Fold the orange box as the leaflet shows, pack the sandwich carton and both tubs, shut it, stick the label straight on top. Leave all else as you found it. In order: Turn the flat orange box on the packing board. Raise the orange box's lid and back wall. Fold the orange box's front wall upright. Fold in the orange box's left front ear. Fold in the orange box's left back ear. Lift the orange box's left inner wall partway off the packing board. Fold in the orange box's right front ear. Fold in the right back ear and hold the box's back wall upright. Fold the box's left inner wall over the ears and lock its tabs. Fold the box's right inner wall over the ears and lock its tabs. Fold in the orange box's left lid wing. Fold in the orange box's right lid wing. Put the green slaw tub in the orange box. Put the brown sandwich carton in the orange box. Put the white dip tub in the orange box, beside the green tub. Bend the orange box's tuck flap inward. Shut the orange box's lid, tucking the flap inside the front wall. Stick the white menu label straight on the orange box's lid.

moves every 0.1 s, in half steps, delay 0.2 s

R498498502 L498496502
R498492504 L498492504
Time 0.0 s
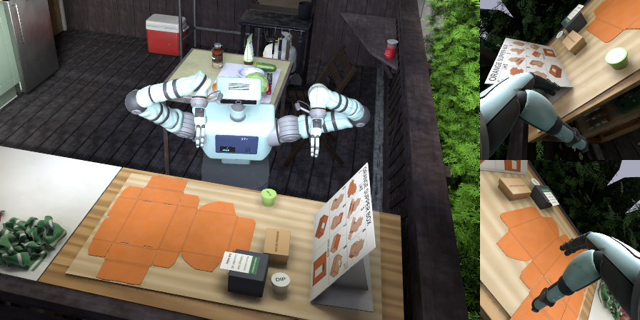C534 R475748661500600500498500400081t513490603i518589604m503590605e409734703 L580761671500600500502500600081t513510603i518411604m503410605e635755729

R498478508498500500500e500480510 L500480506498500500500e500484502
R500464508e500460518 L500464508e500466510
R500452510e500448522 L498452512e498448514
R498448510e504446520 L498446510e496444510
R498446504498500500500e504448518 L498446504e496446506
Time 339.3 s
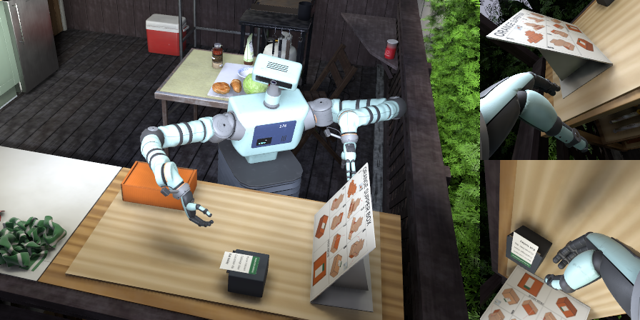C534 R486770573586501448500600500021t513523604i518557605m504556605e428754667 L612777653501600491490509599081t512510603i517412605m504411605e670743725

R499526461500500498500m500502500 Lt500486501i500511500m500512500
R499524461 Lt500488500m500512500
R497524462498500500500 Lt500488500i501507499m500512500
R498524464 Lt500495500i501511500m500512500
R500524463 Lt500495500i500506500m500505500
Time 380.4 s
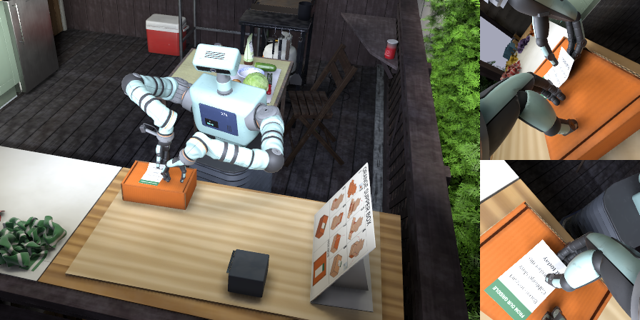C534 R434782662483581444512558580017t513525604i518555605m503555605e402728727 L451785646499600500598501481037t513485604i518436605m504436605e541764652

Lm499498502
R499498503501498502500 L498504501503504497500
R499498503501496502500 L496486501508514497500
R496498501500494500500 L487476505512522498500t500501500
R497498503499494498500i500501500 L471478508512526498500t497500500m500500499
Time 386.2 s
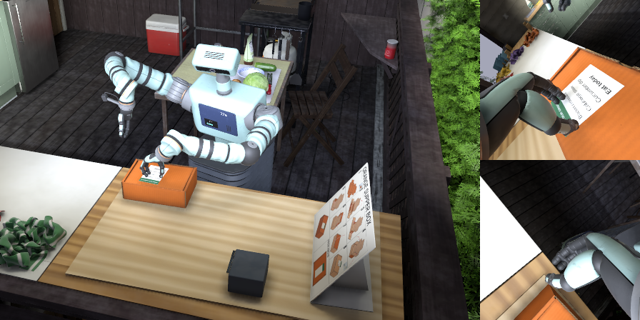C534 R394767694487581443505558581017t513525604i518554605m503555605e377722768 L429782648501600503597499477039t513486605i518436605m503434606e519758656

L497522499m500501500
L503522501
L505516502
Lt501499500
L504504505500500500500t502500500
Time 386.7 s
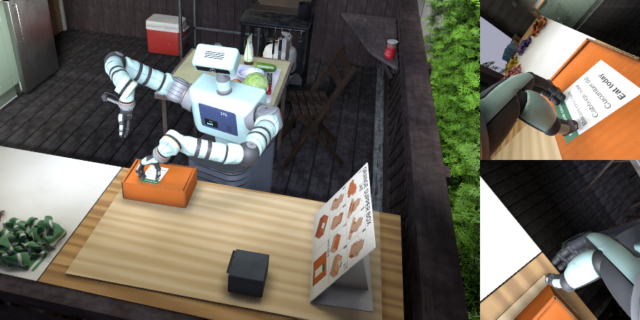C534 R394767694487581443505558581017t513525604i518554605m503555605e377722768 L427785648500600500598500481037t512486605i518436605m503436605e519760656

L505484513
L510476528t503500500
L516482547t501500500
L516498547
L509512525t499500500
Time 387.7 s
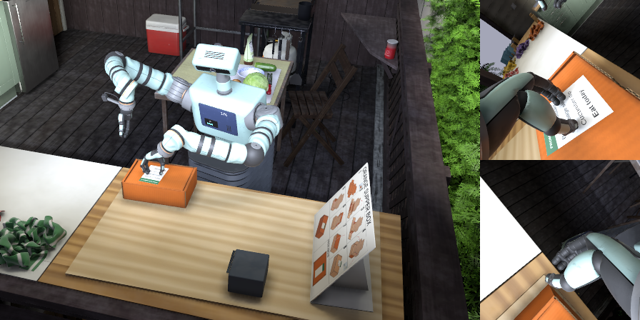C534 R394767694487581443505558581017t513525604i518554605m503555605e377722768 L430785657500600500598500481037t513485604i518436605m503436605e523760655

L508486497
L520476495t500501500
L537478496
L537494498
L521510499
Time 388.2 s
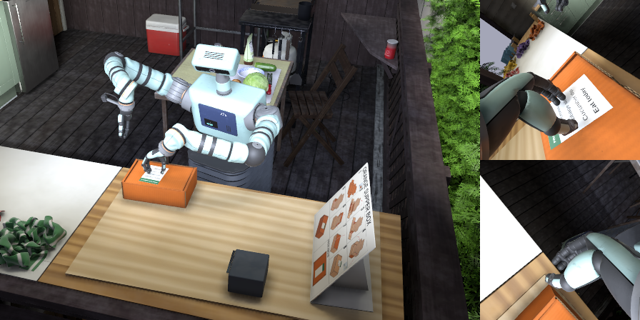C534 R393768694487581443505558581017t513525604i518554605m503555605e377723767 L432783656500600500598500481037t512485604i518436605m504436605e524759655

L506520500
L500522500
L501516502
L503514501i500499500
Lt501499500
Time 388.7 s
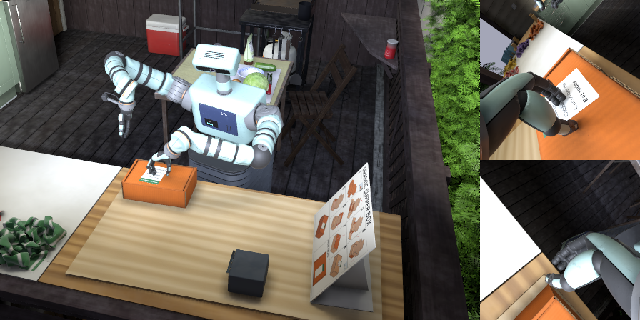C534 R394767694487581443505558581017t513525604i518554605m503555605e377722768 L436785656499600500598501481037t512486604i517437605m503437605e529761654

Lm500499501
Li501499500
hold
hold
Lt502499501i500499501
Lm500498502
Li500498501
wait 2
L503494509i500498500
R501498502 L505478521
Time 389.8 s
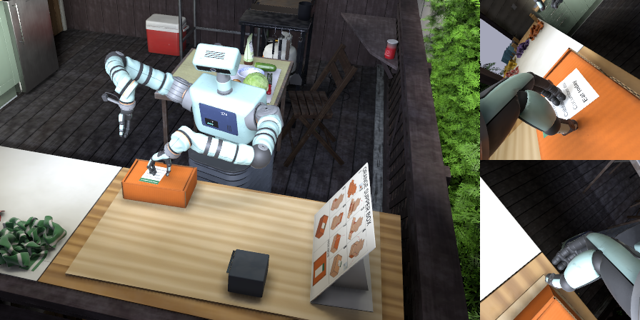C534 R394767694487581443505558581017t513525604i518554605m503555605e377723767 L436785656499600500598501481036t512485605i518436606m503436605e529761654

L510478541m500499500
L517490554t499501499i500501499m500501499
L513504538i500501500
L507516513i500501500
L501522502
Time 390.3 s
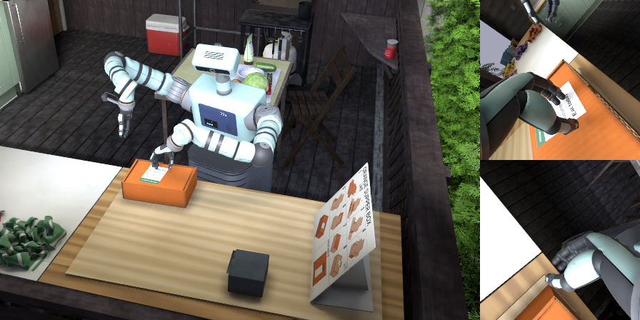C534 R394767694487581443505558581017t513525604i518554605m503555605e377723768 L438783664500600500598500481037t513485605i518435605m503435606e531758653

L500522500
hold
hold
L500494500t500500501
L494478502
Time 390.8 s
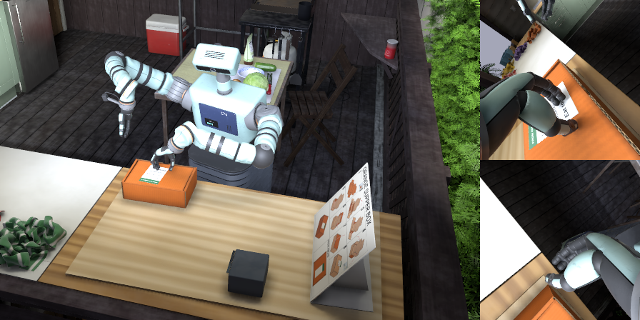C534 R394767695487581443505558581017t513525604i518554605m503555605e377722768 L438786665499600500598501481037t513486604i518436605m503436605e532760653

L477476506
L465486510
L477504508
L493516505
L503520501
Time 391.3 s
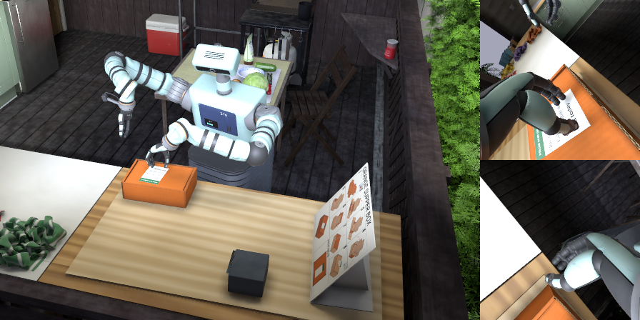C534 R394767694487581443505558581017t513525604i518554605m503555605e377723768 L432784666500600500598500481037t512486605i518436605m503436605e525758654

L504520499
hold
Rt500497500i500503500m500503500 L504510499500498500500t500503500i500498500m500498500
Rt500491500i500509500m500508500 L514476497500486500500t501510500i500492500m500492500
Rt500486500i500514500m500513500 L532438493500474500500t501518499i500487500m501484500
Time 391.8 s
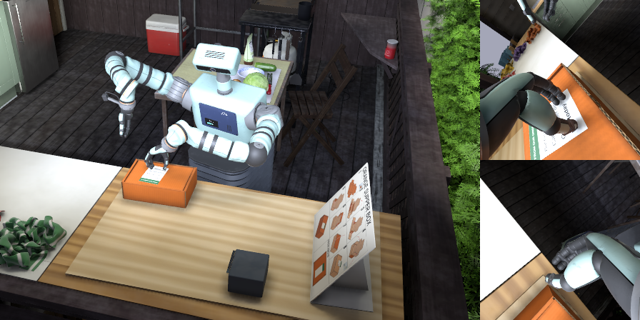C534 R394767695487581443505558581017t513524604i518554605m503555605e377722768 L432786666500600500598500481037t512485605i518436605m503435605e525760654

Rt500483500i500517500m500516500 L564430488500468500500t501519499i500484500m500483500
R506494504t500482500i500517500m500518500 L592448485500468500500t500517499i500486500m500484500
Rt500482500i500517500m500518500 L604460483500470500500i500491499m500489500
Rt500483499i500515499m500517500 L603466481502472499500i500494499m500494500
Ri500510498 L602468477502472499500i500497499
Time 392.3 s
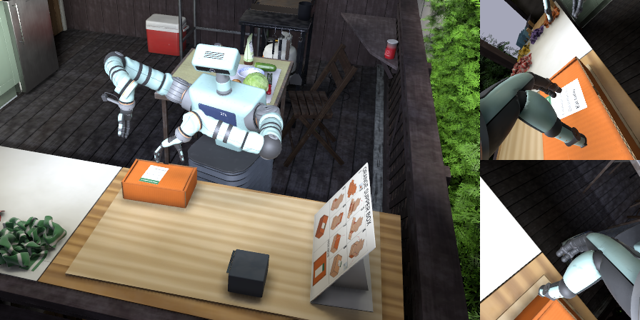C534 R394767694487581443505558581067t513500605i518579606m503579606e377723768 L450772662500600499600500510081t513509604i518414605m503412606e544748654

Ri500504499m500505499 L602468477502470499500
L602468481501470497500
L602468483501470497500
L603466481501470497500
L595468482501472497500
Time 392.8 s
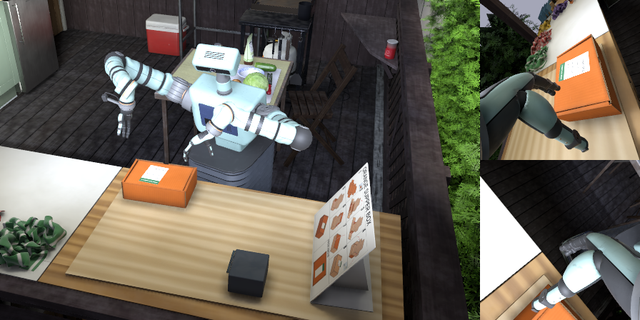C534 R394767694487581443505558581081t513489603i518589604m503590605e377723768 L478764656499600500593501537081t513510603i518411604m503410605e571741662

L559480488499484498500
hold
hold
hold
hold
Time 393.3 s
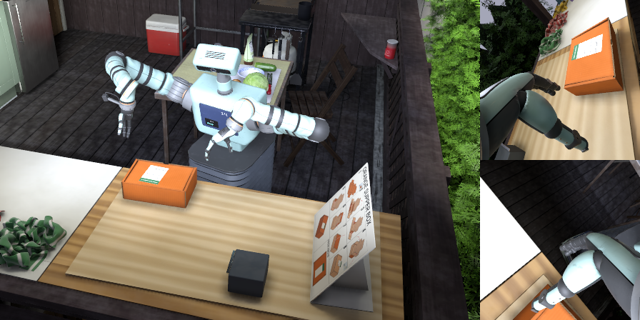C534 R394767694487581443505558581081t513489603i518589604m503590605e377723767 L491760653500600500587500549081t513510603i518411604m503410605e582739668

hold
R502496506 L503496503
R502496506 L503496503
hold
hold
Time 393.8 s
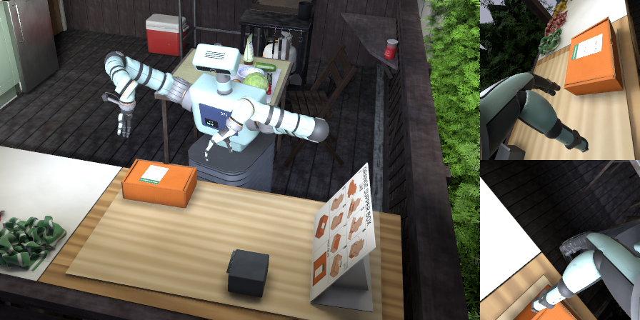C534 R394767694487581443505558581081t513489603i518589604m503590605e377723768 L491760653500600500587500548081t513510603i518411604m503410605e582739668

hold
hold
hold
hold
hold
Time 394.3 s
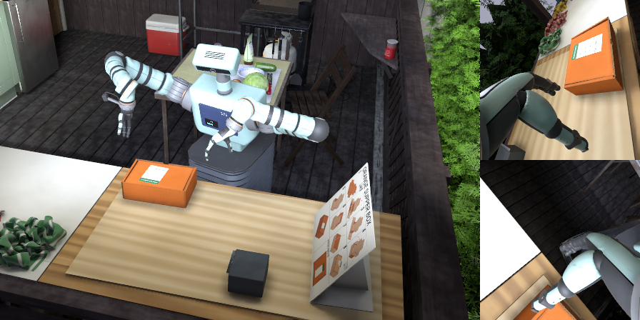C534 R394767694487581443505558581081t513489603i518589604m503590605e377723768 L491760653500600500587500548081t513510603i518411604m503410605e582739669

hold
hold
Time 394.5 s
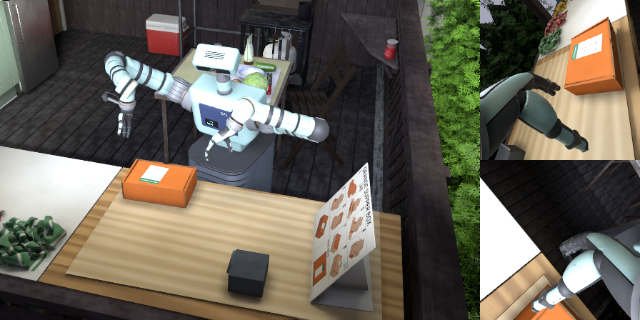C534 R394767694487581443505558581081t513489603i518589604m503590605e377723768 L491760653500600500587500548081t513510603i518411604m503410605e582739669

hold
hold
hold
hold
hold
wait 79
done
